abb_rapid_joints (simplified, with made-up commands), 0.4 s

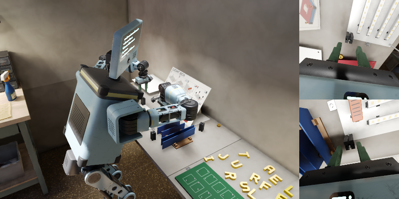R joints 111 14 -94 99 87 -86 86, 442 -3 936, 0 0 -100, 2 100 0, 42. L joints 115 59 -89 116 -88 92 -33, 440 283 990, 0 0 -100, -100 0 0, 41. Torso joints 443. Base. Camera -341 -1061 1842, 46 73 -51, 85 -53 1
T_ROB_R: MoveAbsJ [110.6,14.3,-93.6,98.6,87.4,-86.2,85.6], v10, fine, tool0;
T_ROB_R: g_MoveTo 41.6;
T_ROB_L: MoveAbsJ [114.7,59.5,-89.3,116.3,-87.8,92.0,-33.3], v10, fine, tool0;
T_ROB_L: g_MoveTo 41.3;
Set_torso [442.5];
Set_base [0.0,0.0,0.0];

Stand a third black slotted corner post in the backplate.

T_ROB_R: MoveAbsJ [114.1,20.5,-89.9,96.4,93.5,-88.3,88.9], v200, fine, tool0;
T_ROB_L: MoveAbsJ [114.6,59.4,-89.4,116.3,-87.9,91.9,-33.3], v10, fine, tool0;
Set_torso [443.3];
